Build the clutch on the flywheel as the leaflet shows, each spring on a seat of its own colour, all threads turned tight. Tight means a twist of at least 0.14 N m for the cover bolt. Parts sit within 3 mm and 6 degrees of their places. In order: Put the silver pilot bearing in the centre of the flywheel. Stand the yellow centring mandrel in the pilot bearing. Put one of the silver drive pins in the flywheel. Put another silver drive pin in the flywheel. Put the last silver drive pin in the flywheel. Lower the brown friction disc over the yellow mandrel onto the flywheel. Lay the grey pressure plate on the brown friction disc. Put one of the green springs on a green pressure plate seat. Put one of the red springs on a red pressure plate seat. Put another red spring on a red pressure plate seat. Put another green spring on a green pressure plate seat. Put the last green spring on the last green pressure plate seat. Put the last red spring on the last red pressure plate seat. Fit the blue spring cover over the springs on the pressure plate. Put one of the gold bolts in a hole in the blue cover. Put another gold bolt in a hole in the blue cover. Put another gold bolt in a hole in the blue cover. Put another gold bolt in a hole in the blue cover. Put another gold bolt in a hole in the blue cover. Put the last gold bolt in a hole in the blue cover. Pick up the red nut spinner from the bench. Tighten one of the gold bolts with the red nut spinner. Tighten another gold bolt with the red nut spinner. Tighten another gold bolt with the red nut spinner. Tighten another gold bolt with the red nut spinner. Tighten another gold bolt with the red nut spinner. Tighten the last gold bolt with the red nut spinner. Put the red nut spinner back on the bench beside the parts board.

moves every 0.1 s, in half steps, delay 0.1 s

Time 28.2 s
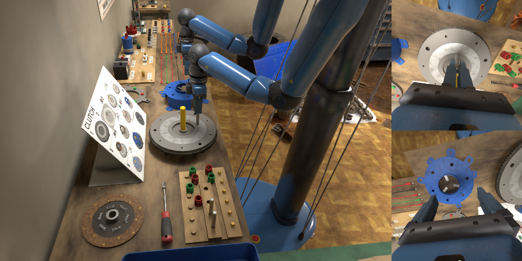C538 R490636541500600500511500401094e563600520 L502646471500600499513499401011e567598422

L488498600
L489500576
L495506544
L499510515
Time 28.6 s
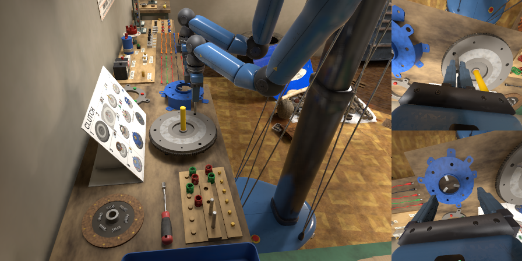C538 R489636541500600500511500401094e563600520 L500646490500600499513499401011e558593435

L498506501
hold
hold
L500500500
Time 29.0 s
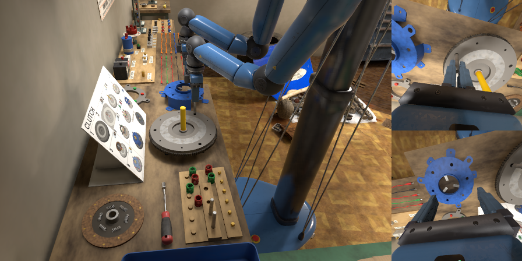C538 R490636541500600500511500401094e563600520 L500647492500600500513500401011e557593436

hold
hold
hold
hold
L500504500
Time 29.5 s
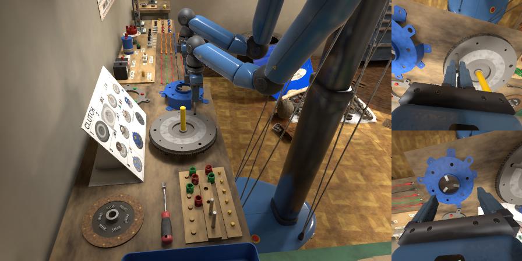C538 R490636541500600500511500401094e563600520 L500648492500600500513500401011e557593436

L500508500499500503500
L501508502
L501510502500500500500
L500510500
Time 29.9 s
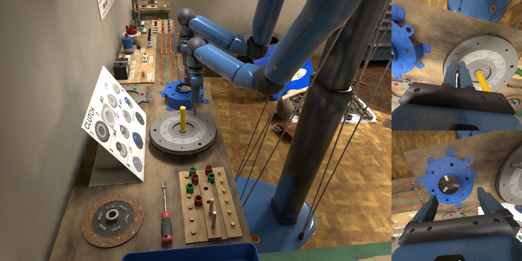C538 R489636541500600500511500401094e563600520 L500649492499600499513500401011e557593436

L500510500
L500510500
L500510500
L500510500
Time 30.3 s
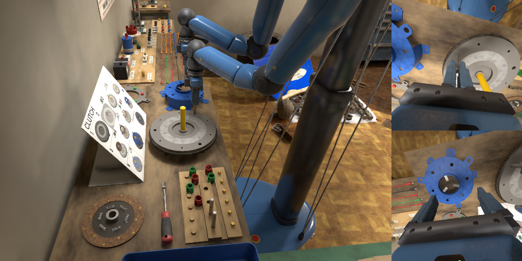C538 R489636541500600500511500401094e563600520 L500651492499600499513499401011e557593436

L502508499
L500504500
hold
hold
L500500500500500500513
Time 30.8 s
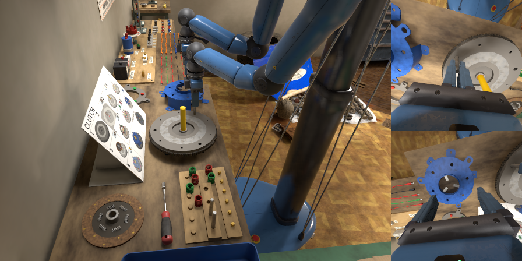C538 R490636541500600500511500401094e563600520 L500653492499600499513499401011e557593436

hold
hold
hold
hold
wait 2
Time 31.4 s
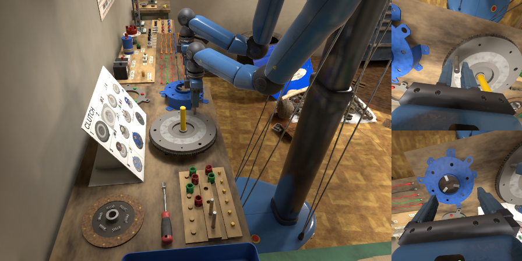C538 R490636541500600500511500401094e563600520 L500653492499600499513499401024e557593436

hold
hold
hold
hold
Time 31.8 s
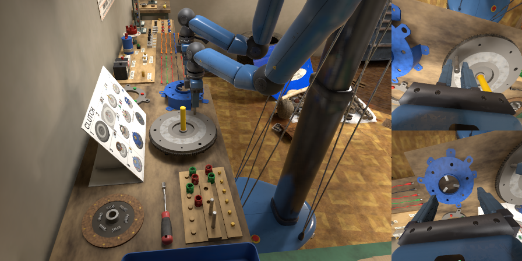C538 R490636541500600500511500401094e563600520 L500653492499600499513499401024e557593436

hold
hold
hold
L500496500
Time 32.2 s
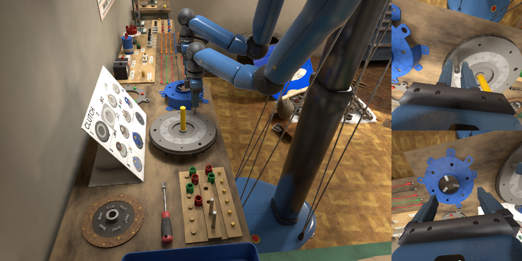C538 R490636541500600500511500401094e563600520 L500653492499600499513499401024e557593436

L500484500
L502470499
L503458497
L502456489
